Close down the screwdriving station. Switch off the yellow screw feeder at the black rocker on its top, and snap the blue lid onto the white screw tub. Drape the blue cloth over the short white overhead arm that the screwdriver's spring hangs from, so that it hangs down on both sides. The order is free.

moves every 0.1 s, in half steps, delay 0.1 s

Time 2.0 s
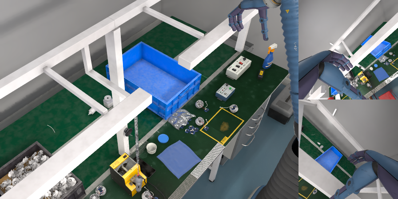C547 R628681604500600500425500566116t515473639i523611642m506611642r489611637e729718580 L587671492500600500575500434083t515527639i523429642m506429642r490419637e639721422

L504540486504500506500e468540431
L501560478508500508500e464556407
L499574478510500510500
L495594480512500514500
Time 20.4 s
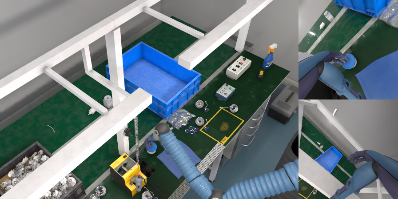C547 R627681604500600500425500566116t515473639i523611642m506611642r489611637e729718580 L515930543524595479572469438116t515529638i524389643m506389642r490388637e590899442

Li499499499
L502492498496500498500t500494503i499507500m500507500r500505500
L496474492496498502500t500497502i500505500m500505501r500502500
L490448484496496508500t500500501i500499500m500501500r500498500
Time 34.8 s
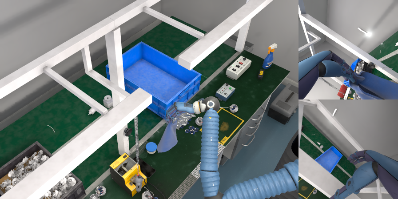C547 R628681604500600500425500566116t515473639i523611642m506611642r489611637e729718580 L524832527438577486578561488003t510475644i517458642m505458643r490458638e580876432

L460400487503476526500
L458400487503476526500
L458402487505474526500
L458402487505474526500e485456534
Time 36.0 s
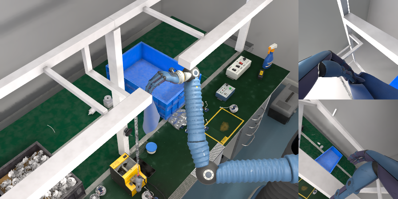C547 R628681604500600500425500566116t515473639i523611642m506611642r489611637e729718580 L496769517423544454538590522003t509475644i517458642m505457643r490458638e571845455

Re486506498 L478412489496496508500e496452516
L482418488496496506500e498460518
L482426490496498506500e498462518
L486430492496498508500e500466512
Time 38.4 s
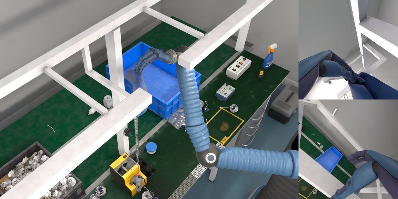C547 R628681604500600500425500566116t515473639i523611642m506611642r489611637e729718580 L487735512422534447529594519003t509475644i517458642m505457644r490458638e571824463

hold
hold
hold
hold
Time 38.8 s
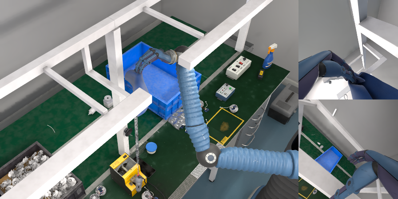C547 R628681604500600500425500566116t515473639i523611642m506611642r489611637e729718580 L487735512422534447529594519003t509475644i517458642m505457644r490458638e571824463

hold
hold
hold
hold
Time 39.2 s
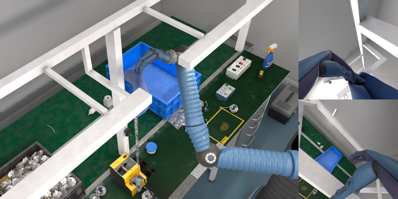C547 R628681604500600500425500566116t515473639i523611642m506611642r489611637e729718580 L487735512422534447529594519003t509475644i517458642m505457644r490458638e571824463

hold
hold
hold
hold
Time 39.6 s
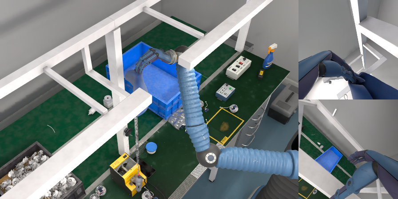C547 R628681604500600500425500566116t515473639i523611642m506611642r489611637e729718580 L487735512422534447529594519003t509475644i517458642m505457644r490458638e571824463

hold
hold
hold
hold
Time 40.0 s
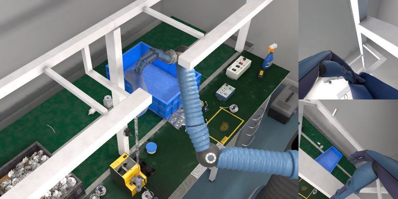C547 R628681604500600500425500566116t515473639i523611642m506611642r489611637e729718580 L487735512422534447529594519003t509475644i517458642m505457644r490458638e571824463

hold
hold
hold
hold
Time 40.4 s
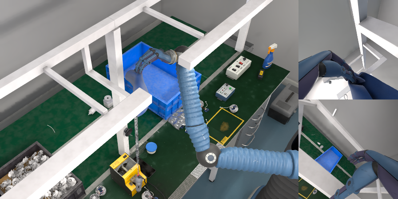C547 R628681604500600500425500566116t515473639i523611642m506611642r489611637e729718580 L487735512422534447529594519003t509475644i517458642m505457644r490458638e571824463

hold
hold
hold
L494484488498500502500
L481472474498500504500
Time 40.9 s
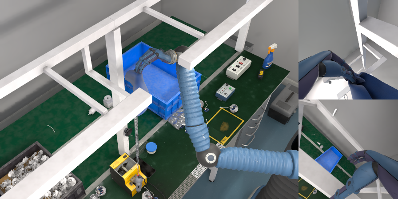C547 R628681604500600500425500566116t515473639i523611642m506611642r489611637e729718580 L486734512422534447528594519003t509475644i517458642m505457644r490458638e571824462

L471462459498500506500
L465460453496502506500e499484476
L461462447e499478476
L459468447502500498500e502480488
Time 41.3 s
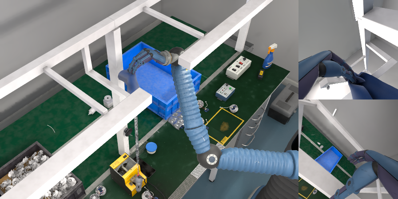C547 R628681604500600500425500566116t515473639i523611642m506611642r489611637e730718580 L479728503421531447526595517003t509475644i517458642m505457644r490458638e571821459

L457478447504500496500e502486492
L455486445504500494500e502486488
L455494443506500492500e502488488
L457498445508500492500e502488492
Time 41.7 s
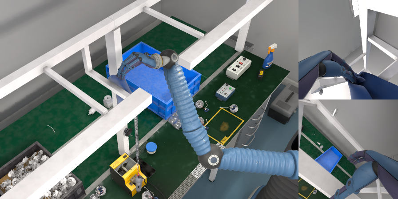C547 R628681604500600500425500566116t515473639i523611642m506611642r489611637e730718580 L469725492423535447530594520003t509475644i517458642m505457644r490458638e571816456

L461500449506502492500
L467504455506502492500
L473514465504500494500
L481522476
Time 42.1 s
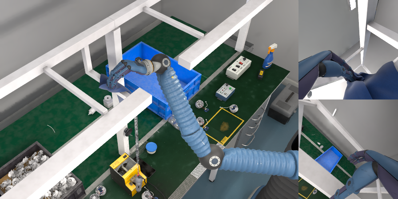C547 R628681604500600500425500566116t515473639i523611642m506611642r489611637e730717580 L460727481425543450536590524003t509475644i517458642m505457644r490458638e572814454

L490528484
L498526492
L502522496502500500500
L504516500
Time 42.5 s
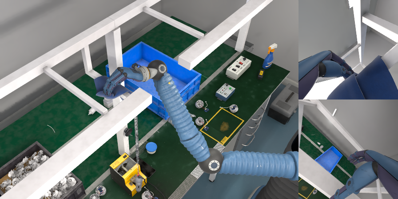C547 R628681604500600500425500566116t515473639i523611642m506611642r489611637e730717580 L457735478425544450536590524003t509475644i517458642m505457644r490458638e571819450

L506506500500500500500
hold
hold
hold
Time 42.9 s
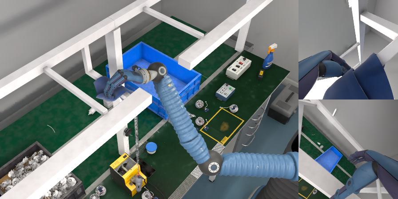C547 R628681604500600500425500566116t515473639i523611642m506611642r489611637e730717580 L457736478425544450536590524003t509475644i517458642m505457644r490458638e571820450

hold
hold
hold
L506494502
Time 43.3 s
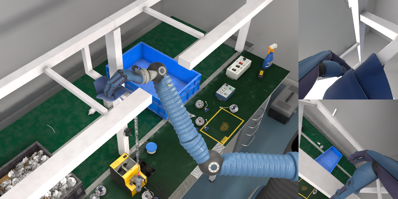C547 R628681604500600500425500566116t515473639i523611642m506611642r489611637e730717580 L457736478425544450537590524003t509475644i517458642m505457644r490458638e571820450

hold
hold
hold
hold
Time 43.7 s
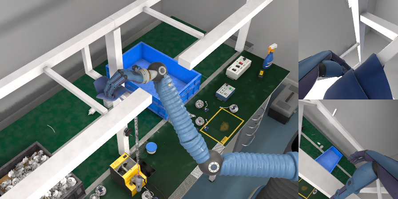C547 R628681604500600500425500566116t515473639i523611642m506611642r489611637e730717580 L457736478425544450537590524003t509475644i517458642m505457644r490458638e571820450

hold
Lm500508495
Lt506485500i503507495m500500497r499493501
Lt506499501i505490499m501486501r499487500
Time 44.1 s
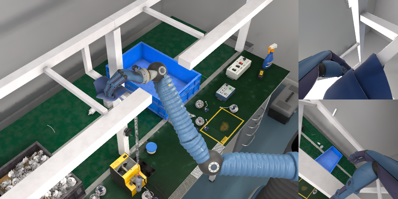C547 R628681604500600500425500566116t515473639i523611642m506611642r489611637e730717580 L457736478425544450537590524003t509475644i518458642m506457643r490458638e571820450

Lt505509500i504479500m500483499r500474501
Lt503513500i501479500m500480499r500481500
Lt501513499i501484500
Lt501509500i500494500m500494500
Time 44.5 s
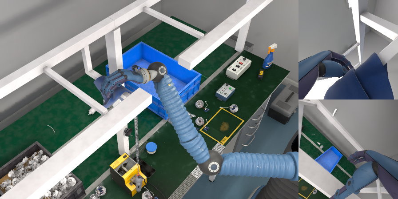C547 R628681604500600500425500566116t515473639i523611642m506611642r489611637e730717580 L457736478425544450536590524031t515481644i523435642m506435642r489433638e571820450

Lt500508499i500499500
Lt500508499
hold
Lt499508499
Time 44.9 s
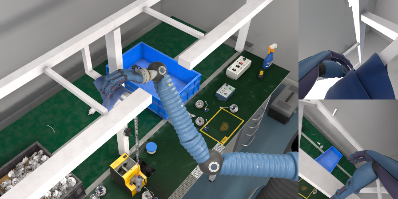C547 R628681604500600500425500566116t515473639i523611642m506611642r489611637e730717580 L457735478426544450537590525037t516484644i523432642m506432643r489432638e571819450

hold
Lt499508499
hold
Lt499508499
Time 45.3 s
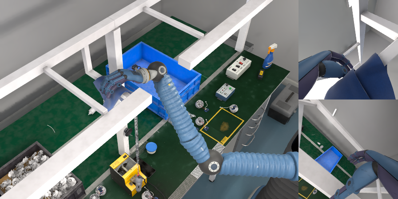C547 R628681604500600500425500566116t515473639i523611642m506611642r489611637e730717580 L457735478426544450537590525037t515484644i523432642m506432643r489432638e571819450

hold
hold
hold
Lt499509499
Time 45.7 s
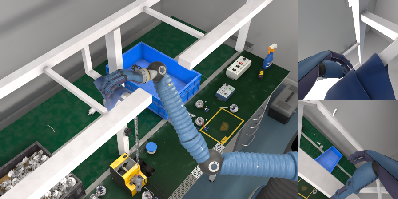C547 R628681604500600500425500566116t515473639i523611642m506611642r489611637e730717580 L457735478426544450537590525037t515484644i523432642m506432643r489432638e571819450

hold
hold
L502486500498500504500
L502470498494500506500
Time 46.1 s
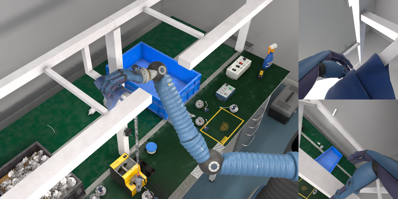C547 R628681604500600500425500566116t515473639i523611642m506611642r489611637e730717580 L457735478426544450537590525038t515485645i523432642m506432643r489432638e571819450

L506452500490500512500
L512436504488500518500t500499499e504482496
L532436517487500522500t500494500e502486490
L559442528485500524500t500494500e500508488
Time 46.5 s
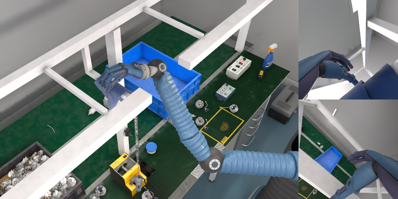C547 R628681604500600500425500566116t515473639i523611642m506611642r489611637e730718580 L459723479421531447526595518041t515488644i523432642m506432643r489432638e572815450

L581472544485502522500e497530476
L595500550486500518500
L601522547488500516500t500501500
L599536545490500514500
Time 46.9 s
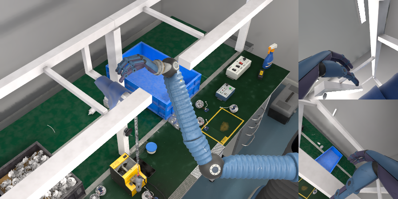C547 R628681604500600500425500566116t515473639i523611642m506611642r489611637e729718580 L477721489417514445512599507037t515484644i523432642m506432643r489432638e571822444

L595552536498502506500e501552466
L589564530504504496500e501548474
L585570524506504492500e501544480
L583576524506504490500e502546484
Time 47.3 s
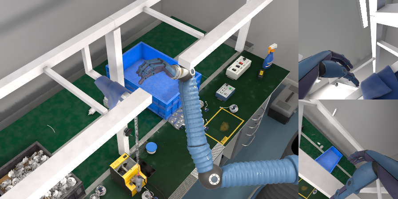C547 R628681604500600500425500566116t515473639i523611642m506611642r489611637e730718580 L496735496416513448511599507038t514485644i523432642m506432643r489432638e571832437

Re484506494 L579576522506504488500e504542482
L577578520506504488500e504542488
L572570518506502490500e504536490
L566564518506502490500e504534492
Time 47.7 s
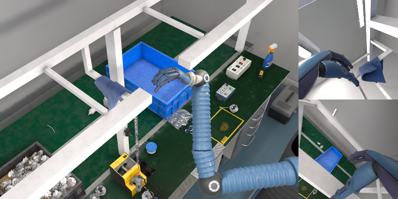C547 R628681604500600500425500566116t515473639i523611642m506611642r489611637e729718580 L511752501415521452518598510038t514485644i523432642m506432643r489432638e572841433

Re486506498 L554550515504502492500
L542536511504502494500
L524522505
hold
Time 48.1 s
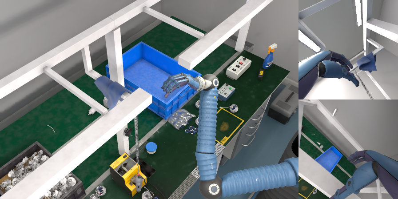C547 R628681604500600500425500566116t515473639i523611642m506611642r489611637e729718580 L519761503415525454522597512038t514485644i523432642m506432643r489432638e573845433

L504496500
hold
hold
hold
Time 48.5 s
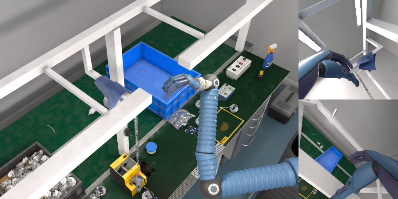C547 R628681604500600500425500566116t515473639i523611642m506611642r489611637e729718580 L519761503415526454523597512038t514485644i523432642m506432643r489432638e573845433

hold
hold
hold
hold
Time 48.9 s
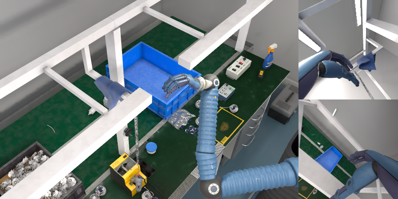C547 R628681604500600500425500566116t515473639i523611642m506611642r489611637e729718580 L519761503415526454523597512038t514485644i523432642m506432643r489432638e573845433

hold
hold
hold
hold
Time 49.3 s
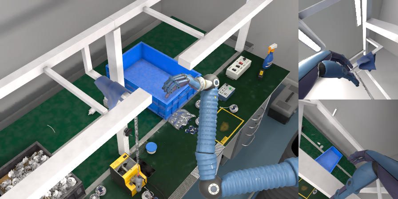C547 R628681604500600500425500566116t515473639i523611642m506611642r489611637e729718580 L519761503415526454523597512038t514485644i523432642m506432643r489432638e573845433

done
